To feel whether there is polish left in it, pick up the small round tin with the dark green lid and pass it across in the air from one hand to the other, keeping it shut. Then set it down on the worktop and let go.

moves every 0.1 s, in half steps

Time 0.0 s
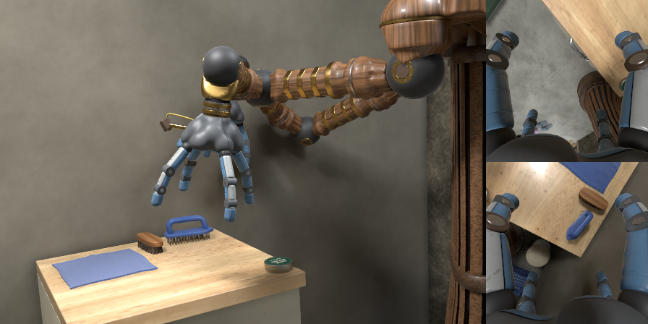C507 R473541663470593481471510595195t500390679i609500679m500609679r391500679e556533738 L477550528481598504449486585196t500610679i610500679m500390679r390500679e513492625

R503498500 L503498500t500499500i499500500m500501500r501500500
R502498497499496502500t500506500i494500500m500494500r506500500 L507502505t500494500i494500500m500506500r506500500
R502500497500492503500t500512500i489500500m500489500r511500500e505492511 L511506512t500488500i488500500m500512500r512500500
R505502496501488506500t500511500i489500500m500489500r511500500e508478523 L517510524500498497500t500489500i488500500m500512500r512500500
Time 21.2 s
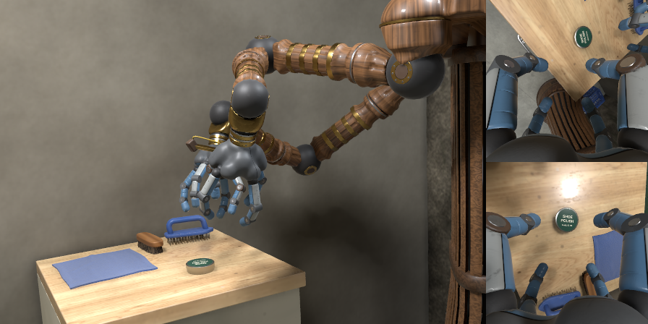C507 R471574612482590461409500541125t500428679i572500679m500572679r428500679e550556705 L488561556478589540440456567093t500556679i556500679m500444679r443500678e517469627

hold
hold
hold
hold
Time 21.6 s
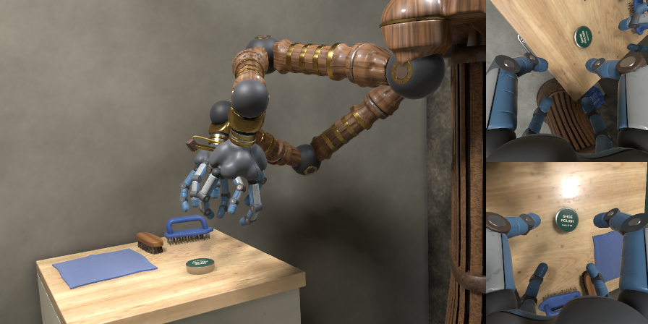C507 R471574612482590461409500541125t500428679i572500679m500572679r428500679e550556705 L489561556478589540440456567093t500556679i556500679m500444679r443500678e517469627

hold
hold
hold
hold
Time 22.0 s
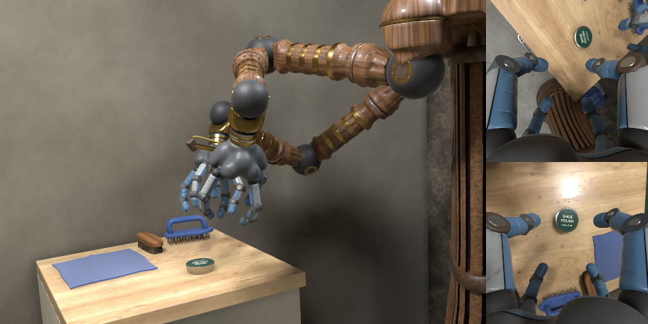C507 R471574612482590461409500541125t500428679i572500679m500572679r428500679e550556705 L489561556478589540440456567093t500556679i556500679m500444679r443500678e517469627

done
